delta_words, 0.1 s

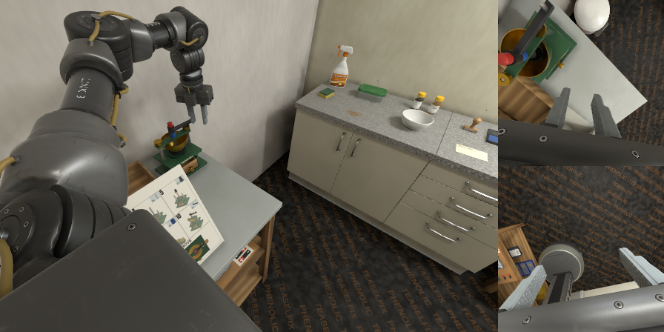R 584 361 20, 0 100 0, 74 0 -67, 110. L -175 433 681, 1 100 0, 98 0 -18, 33. Base. Head 42 44. Camera 1527, 0 70 72, 100 0 0

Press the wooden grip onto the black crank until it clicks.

R right 0 tipaway 0 L left 1 B500500564
